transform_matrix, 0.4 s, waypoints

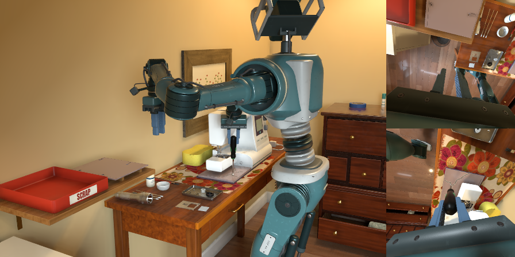R 308 -173 957, 11 -23 -97, 90 43 0, 25. L 357 328 1098, 0 0 -100, -1 -100 0, 23. Base. Camera -393 1389 1382, 49 -85 -21, -87 -50 -2
right matrix: -0.415 0.903 0.113 0.308 0.872 0.430 -0.234 -0.173 -0.260 0.001 -0.966 0.957; gripper: 0.025
left matrix: 1.000 -0.006 0.003 0.357 -0.006 -1.000 0.001 0.328 0.003 -0.001 -1.000 1.098; gripper: 0.023
base: 0.000 0.000 0.000

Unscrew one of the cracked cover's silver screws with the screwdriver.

right matrix: -0.415 0.903 0.114 0.309 0.872 0.430 -0.235 -0.175 -0.261 0.002 -0.965 0.953; gripper: 0.000
